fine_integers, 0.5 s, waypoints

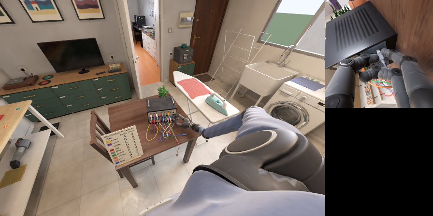R 730 -585 819, 92 37 -15, -30 39 -87, 0, tips 0 -11 167, 15 14 177, -15 -25 119. Base. Camera 123 -55 1737, 61 -39 -69, -54 -84 0
72973,-58548,81878,-11605,13029,-5143,0,0,-1057,16651,1517,1376,17731,-1517,-2536,11921,0,0,0

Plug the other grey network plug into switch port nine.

73418,-58595,81878,-11714,13082,-5110,0,0,-248,16208,1517,-267,17043,-1517,-2541,11901,-6,-4,-6
